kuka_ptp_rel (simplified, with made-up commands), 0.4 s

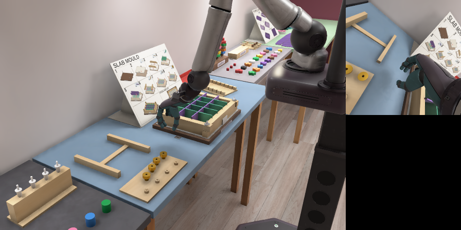R joints -39 54 3 110 65 -29 -26, 462 257 938, 0 -1 -100, 100 -5 0, 33, tips 15 23 125, 24 71 125, 6 71 126, -10 40 67, -21 39 59. Torso joints 860. Base. Camera -125 1206 1524, 46 -77 -44, -86 -52 1

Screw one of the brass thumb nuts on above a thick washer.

PTP_REL {A1 0.90, A2 4.59, A3 5.55, A4 -3.61, A5 -22.13, A6 1.73, A7 -0.55}
GRIP(32.7)
SET_ring({ring_x -0.1, ring_y -0.1, ring_z -1.2})
